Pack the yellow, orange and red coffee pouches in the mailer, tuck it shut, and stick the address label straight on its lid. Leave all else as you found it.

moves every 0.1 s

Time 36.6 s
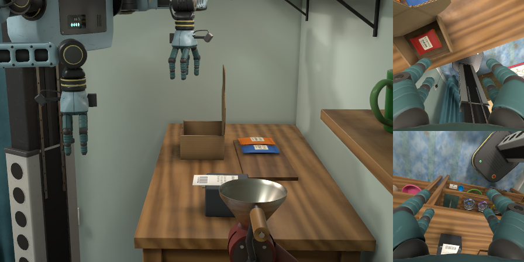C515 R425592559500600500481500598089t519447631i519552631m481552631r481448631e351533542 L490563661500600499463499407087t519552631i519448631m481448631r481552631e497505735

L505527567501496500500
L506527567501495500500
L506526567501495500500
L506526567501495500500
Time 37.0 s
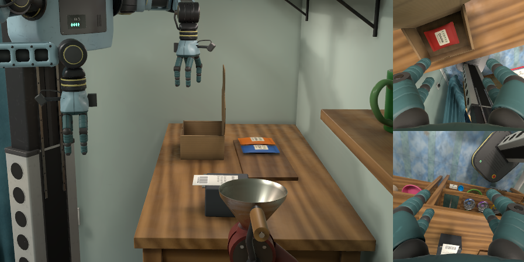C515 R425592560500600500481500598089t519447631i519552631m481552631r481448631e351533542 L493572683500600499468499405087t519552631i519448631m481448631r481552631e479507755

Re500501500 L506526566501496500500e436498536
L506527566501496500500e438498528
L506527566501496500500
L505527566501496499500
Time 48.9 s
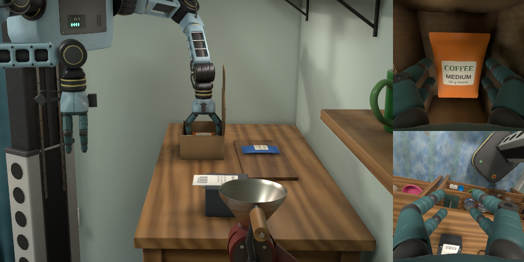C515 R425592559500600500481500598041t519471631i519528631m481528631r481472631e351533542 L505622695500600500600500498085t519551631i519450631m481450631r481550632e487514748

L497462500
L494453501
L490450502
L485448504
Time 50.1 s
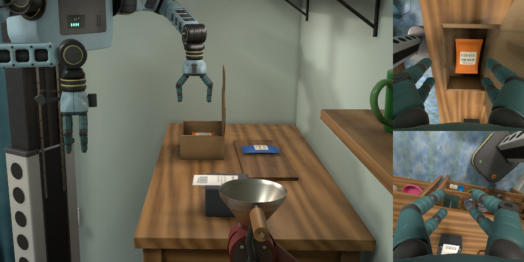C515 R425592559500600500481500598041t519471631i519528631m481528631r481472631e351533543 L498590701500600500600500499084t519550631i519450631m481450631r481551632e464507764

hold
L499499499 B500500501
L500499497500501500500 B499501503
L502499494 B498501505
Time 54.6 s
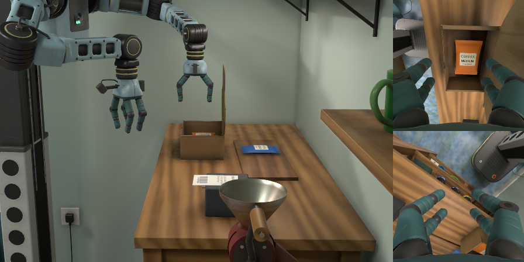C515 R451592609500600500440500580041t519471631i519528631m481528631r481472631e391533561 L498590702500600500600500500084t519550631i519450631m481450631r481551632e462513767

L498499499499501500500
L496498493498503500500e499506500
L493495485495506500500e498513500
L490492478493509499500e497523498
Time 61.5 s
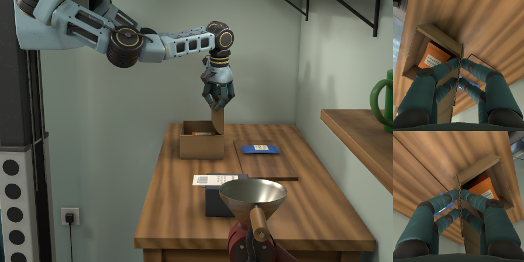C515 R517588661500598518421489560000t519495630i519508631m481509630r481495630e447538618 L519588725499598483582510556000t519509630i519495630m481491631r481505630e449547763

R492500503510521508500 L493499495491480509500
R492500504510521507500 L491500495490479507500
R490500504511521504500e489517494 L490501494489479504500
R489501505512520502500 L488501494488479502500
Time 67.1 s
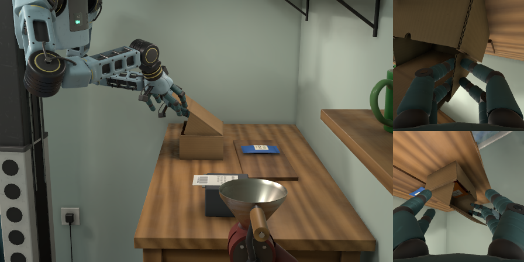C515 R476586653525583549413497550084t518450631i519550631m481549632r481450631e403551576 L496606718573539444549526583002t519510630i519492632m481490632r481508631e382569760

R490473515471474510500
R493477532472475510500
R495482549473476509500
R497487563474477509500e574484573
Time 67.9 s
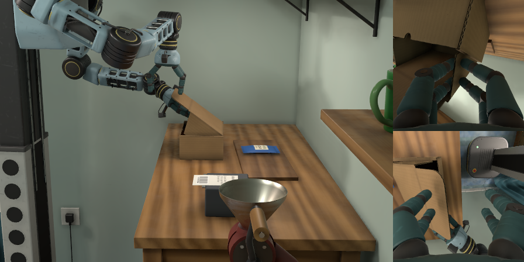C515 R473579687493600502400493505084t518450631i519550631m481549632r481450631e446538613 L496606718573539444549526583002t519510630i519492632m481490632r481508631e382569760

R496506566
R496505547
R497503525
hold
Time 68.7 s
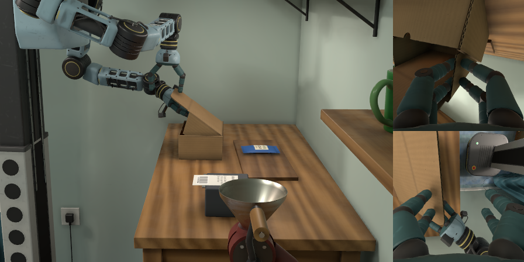C515 R473581702493600500400493503084t518450631i519550631m481549632r481450631e449534631 L496606718573539444549526583002t519510630i519492632m481490632r481508631e382569761

R497502502500502500500 Li500500501m500499500r500500499
R496502502500503500500 L499498501t500502500i500498500m500498500r500502500
R497502502 Lt500505500i500496500m500496500r500505500
L493494501t500508501i500490499m500493500r500509501
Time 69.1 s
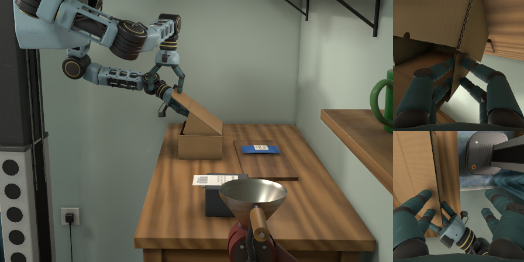C515 R472581703493600500400493506084t518450631i519550631m481549632r481450631e449535632 L496606719573539444549526583008t519513630i519489632m481487632r481511631e382569761

L482487501t500504500i500490498m500494499r500508500
L472481505501500500500t500502500i500494499m500497499r500505500
L468478512503501501500
R497501499 L476479526508502504500i500501500
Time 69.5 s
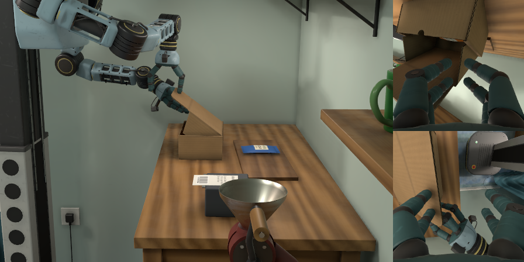C515 R472581703493600500400493506084t518450631i519550631m481549632r481450631e449535632 L488601721573540445549525583018t519516631i519482631m481483631r481517631e374566762

R494504499 L490484540514504507500
R492508499 L513489540520505509500
R491510499 L537492527522506510500
R491512499 L556494511524506511500
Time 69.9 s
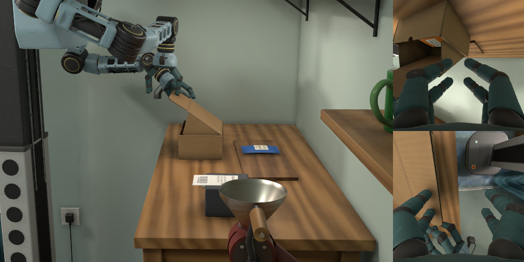C515 R470584703493600500400493506084t518450631i519550631m481549632r481449631e448536631 L493598733565558451553512584017t519517631i519483631m481483631r481517631e379564770

R492512499 L566494501524505511500
R492512499 L568494497523504511500
R491511499r500501500 L567494494521504511500
R491511499t500501500 L565498488517505511500
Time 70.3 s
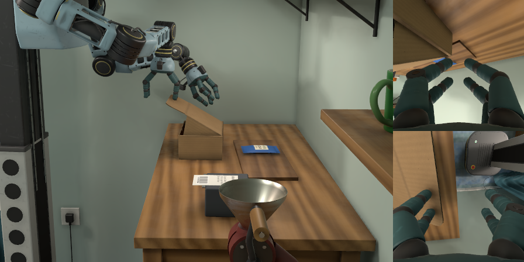C515 R468588703493600500400493506084t518450631i519550631m481549632r481450631e447538631 L516597732553577464557498582017t519517631i519483631m481483631r481517631e409567770

R491512499 L562504481511505511500
R492512499 L557511472503506511500
R492512499 L550517464497505510500
R492512499 L538523458494505509500
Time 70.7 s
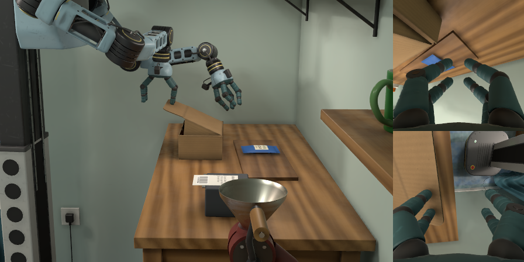C515 R466592703493600500400493506084t518450631i519550631m481549632r481450631e446540630 L535601723541584465562503578017t519517631i519483631m481483631r481517631e435560760

R492512500t501501499 L524527453493504507500
R493512500r500501500 L510530451494503506500
R493512500 L499532450494502505500
R494513499 L493528459
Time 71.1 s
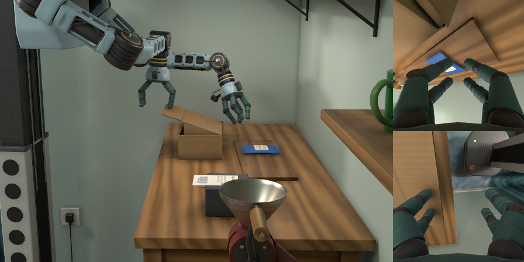C515 R464596703493600500400493506083t519451630i519550631m481549632r481449631e445542630 L539611708533585458564513575017t519517631i519483631m481483631r481517631e446554748

R494513499 L490521474497501502500
R494513499t499499501 L490512489
R494513500 L490507497
R495518500500500501500r500502500 L492504499
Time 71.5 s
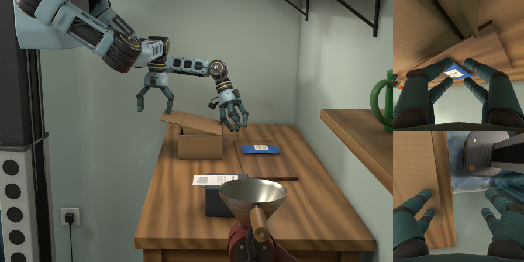C515 R462601703493600500400493506085t519449631i519550631m481549632r481449631e444543630 L536616703531584456565515575017t519517631i519483631m481483631r481517631e445555745

R496527499500500502500 L493503499
R498535499501500503500 L495502499
R501537499501500503500 L496501500
R504535499
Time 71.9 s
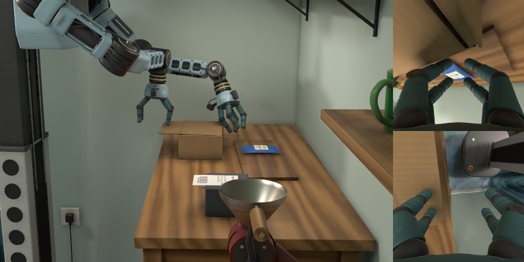C515 R462612704490599500401490506084t518450631i519550631m481549632r481451631e442546632 L535617704531584456565515575017t519517631i519483631m481483631r481517631e444556745

R507532498r500499500
R507526498 L499499499
hold
R494507499500500501500
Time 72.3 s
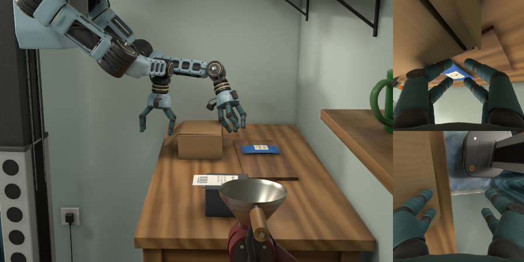C515 R464619703490600501401490506083t518451631i519550631m481549632r481451631e440548634 L535617704531584456565515575017t519517631i519483631m481483631r481517631e444556745

R476499500500500503500
R465489500t500498500
R465476501501500503500
R474472500
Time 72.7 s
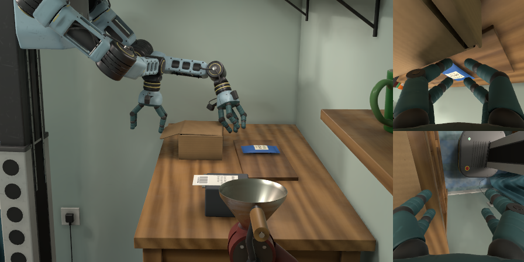C515 R454615704488599501401488506084t518450631i519550631m481549632r481450631e439549631 L535617703531584456565515575017t519517631i519483631m481483631r481517631e444556745

R485479500500500502500
hold
hold
Rt500501500
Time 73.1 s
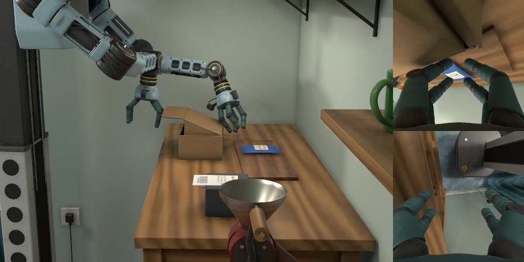C515 R452611704486599500401486506085t518449631i519550631m481549632r481450631e440549630 L535617704531584456565515575017t519517631i519483631m481483631r481517631e444556745

R499499499
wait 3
R499499499
hold
hold
R502485499
R506472498
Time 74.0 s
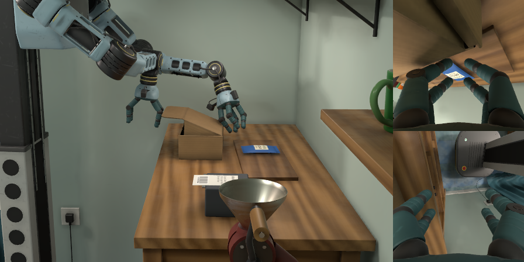C515 R452610704486599500401486506084t518450631i519550631m481549632r481450631e440548630 L535617703531584456565515575017t519517631i519483631m481483631r481517631e444556745

R512470498500500498500
R516481498500500496500
R520497498500500494500
R522509498500500492500
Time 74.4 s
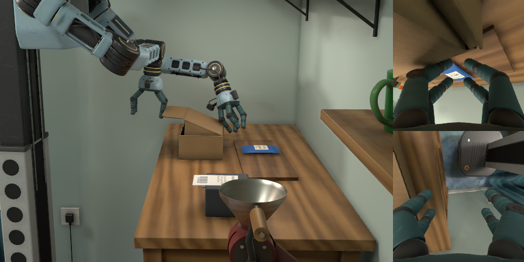C515 R457603704489599501401489506083t518451631i519550631m481549632r481451631e443545629 L535617703532584456565515575017t519517631i519484631m481483631r481517631e444556745

R525516497499500490500
R527519497499500489500t500497499e499502504 Li500498501
R529519497499500489500r500496500 Li500497501
R529518498500500490500t500496499 Li500496501
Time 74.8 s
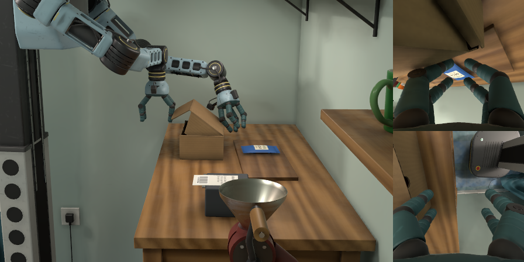C515 R466609703501600499400501506082t518452631i519550631m481549632r481452631e443545630 L535616703532584456565515575015t519517631i519485631m481483631r481517631e444556745

R530512498500500493500r500496500 Li500496501
R529507498t500496500 Li500496501
R522505498500500498500
R512507499500500498500 L498497499501500500500i500496501
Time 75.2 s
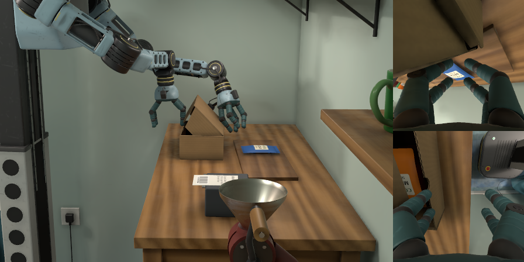C515 R475612702507600499400507506085t518449631i519550631m481549632r481449631e443544633 L535616704531584456565515575016t519517631i519484631m481483631r481517631e444556745

R503506499 L498481498506499504500i500496501
R499503499500500498500t500499500i500498500 L498461497511497508500
Rt500505500i500492500m500494500r500507500 L488449494516495513500i500499500e518482503
Rt500507501i500490501m500492501r500510501 L475449491519494516500i500501500e518481505
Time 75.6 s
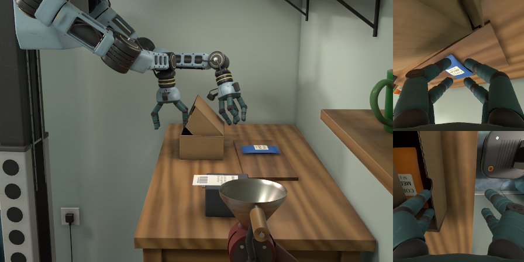C515 R476614702509600499401509506084t518449631i519548631m481549632r481449631e443544633 L534607703526590465562512578020t519517631i519481632m481483631r481517631e447554746

Rr500510501 L462456488521494517500i500502499e517481507
Rt500506500m500493500r500510500 L454461488521495517500e516481504
Rt500506500i500494500m500494499r500509500 L448469490520495517500e515481506
R498501499i500496499 L446477493519495516500i500501500e514482507
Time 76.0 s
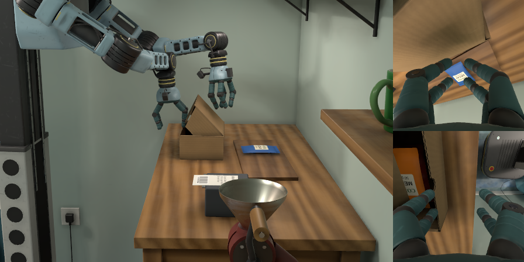C515 R477613702510600499401510506069t518455631i519540632m481540632r481455631e443544633 L521594700511599488555504583018t519517631i519483631m481483631r481517631e451549749

R498502499500500499500t500499500i500503500m500503500r500501500 L452492497514497512500e508488511
R498503499500500497500t500497500i500506500m500506500r500499500 L461506500e500498512
R498504499500500495500i500508500m500507500r500498500 L470516502
R498504500500500493500t500504499i500497499m500498499r500504500 L476520502
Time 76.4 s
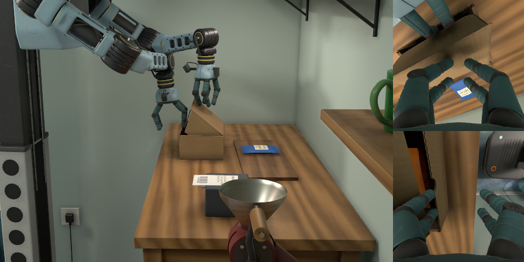C515 R477614702513599499401513506072t518455632i519543632m481543632r481455631e443545633 L507594700502600501552499585016t519517631i519485631m481483631r481517631e452547753

R497502499499500491500i500496499m500497499 L482517501i500498501
R495499499499500490500t500504500r500504500 L487514500i500497501
R488496500500500493500t500494500i500507500m500507500r500495500 L490512500
R483493500 L491510499i500497501
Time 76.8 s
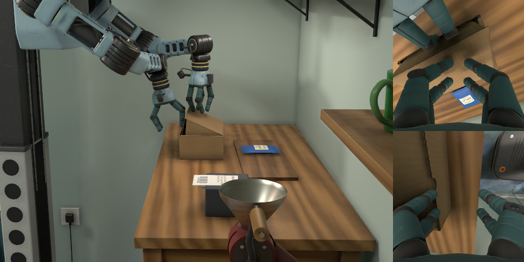C515 R476614702523597498403523506066t518458631i519540631m481541631r481458631e443545631 L502599700501600500552499585016t519517631i519485631m481483631r481517631e449550755

R484493500t500492500i500510500m500509500r500492500 L493507499i500496501
hold
hold
Rr500498500 Li500496501
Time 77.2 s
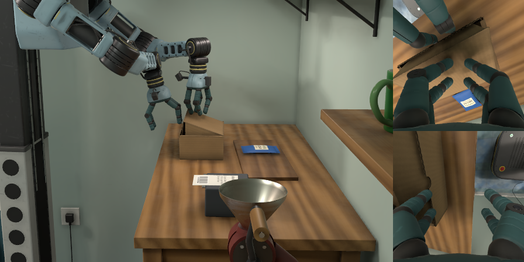C515 R472612703524597499403524506083t518450631i519549631m481550631r481451631e442546630 L501601700501600500553499585016t519517631i519484631m481483631r481517631e448551756

Li500496501
Li500496501
R494498491500500503500t500512500i500488500m500488500r500511500 L498505499i500496501
R485495477500500510500 L495515499
R481492460501500514500t500512500i500488500m500488500r500511500 L493523498
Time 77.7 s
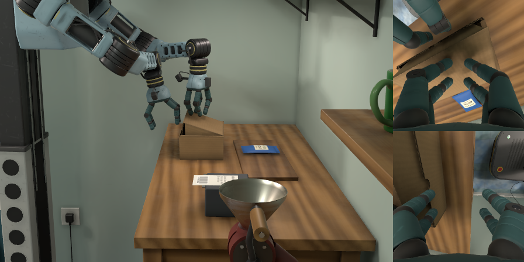C515 R471612700521598498402521506068t518458631i519543631m481543631r481457631e443546627 L501602700501600500553500585018t519517631i519483631m481483631r481517631e448551756

R483489447501500514500t500512500i500488500m500488500r500511500 L492526495
R490488438501500511500t500512500i500488500m500488500r500512500 L494523493i500497501
R494488435500500508500t500512500i500488500m500488500r500512500 L496517495
R496488434500500506500t500512500i500488500m500488500r500512500 L497511497
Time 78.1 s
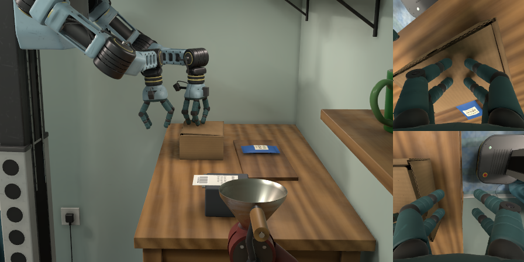C515 R466609682507600500400507506042t518472631i519530631m481530631r481469631e441545609 L499610699500600501553499585018t519517631i519482631m481483631r481517631e446553754

R496489434500501505500t500511500i500488500m500488500r500513500 L498507499
R497489434499503502500t500506500i500495500m500495500r500508500 L498504500i500498501
R497491434498507499500t500504500i500494500m500495500r500506500 Li500501500
R498492434497510495500t500503499i500495499m500496499r500505499 L499494500i500502499
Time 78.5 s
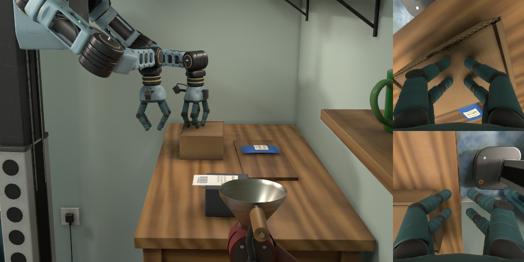C515 R465605660505600500401505509023t518482631i519521631m481521631r481480631e435541590 L499612698501600500553499585020t519517631i519480632m481483631r481517631e446554754

R498493436497514492500t500509497i500487496m500487496r500512496 L500480500i500503499
R498494439496516489500t500503499i500496499m500496499r500505499 L508471498
R498495442496517487500t500498501i500501501m500500501r500500501 L519470495
R498496444496517486500m500504502r500496502 L530476492
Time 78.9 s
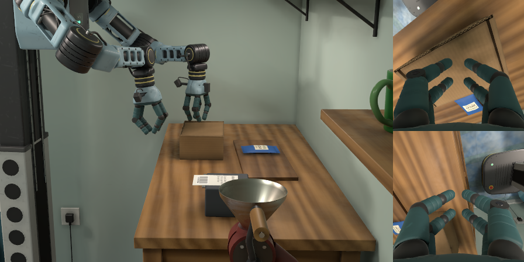C515 R465603640515599495405516525012t518486630i519514630m481514630r481487630e424536574 L501605698501600500553499585018t519517631i519483631m481483631r481517631e448551754

R499496445496518486500t500497501 L536483491
R499497454496515488500r500498500 L539486490
R499497471 L541488490
L542488490
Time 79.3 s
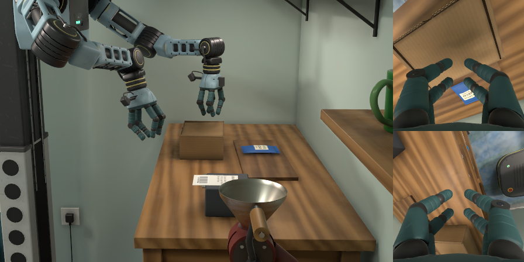C515 R465602623527595487414530541018t518483631i519517631m481517631r481483631e413531566 L514600694500600500553500585017t519517631i519483631m481483631r481517631e455544744

L542489490
L534490492
hold
L507496499
